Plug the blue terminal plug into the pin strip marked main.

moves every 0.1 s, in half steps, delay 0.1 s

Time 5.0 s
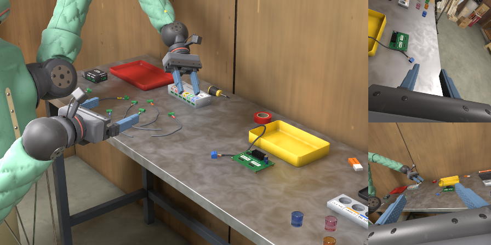C525 R460643571557507582581510442110e341729519 L501680679520563425414474456045e420579805

L493534492524488521500e545482453
L493534492524484518500e548484451
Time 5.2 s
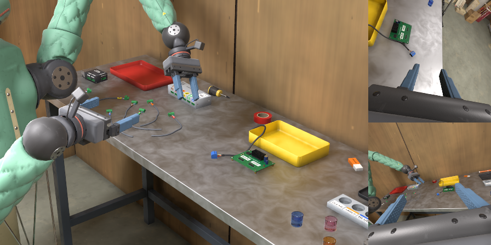C525 R460643571557507582581510442110e341729519 L501684678517571431419471450045e423576799

L495532491526482517500e547486450
L500530493527480514500e549486446
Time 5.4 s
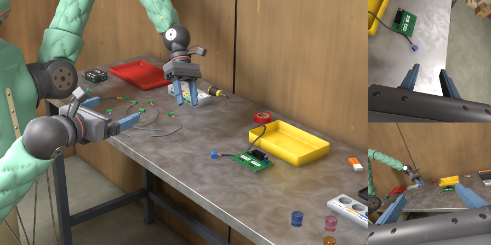C525 R460643571557507582581510442110e341729519 L500688677516578439424471442045e427575795

L505532493526476513500e551488445
L508530493524474509500e553490444
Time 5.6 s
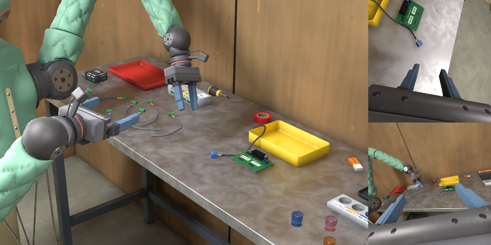C525 R460643571557507582581510442110e341729519 L501692676516585449430473433045e431573790

L509528495525472507500e554492441
L512526493523470503500e554492438
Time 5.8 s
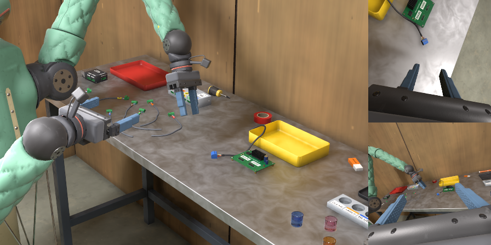C525 R460643571557507582581510442110e341729519 L502696675518589459438478425045e435572786

L515526489521470500500e558496436
L518524487520468495500e560500435
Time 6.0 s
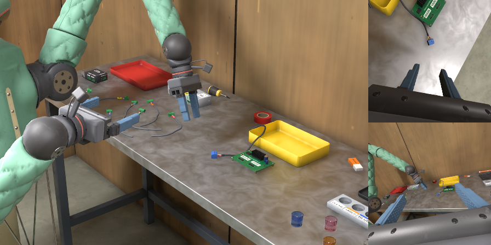C525 R460643571557507582581510442110e341729519 L504699674521593469447484416045e440571780

L520520486517466493500e557502435
L521518481513466490500e559504434
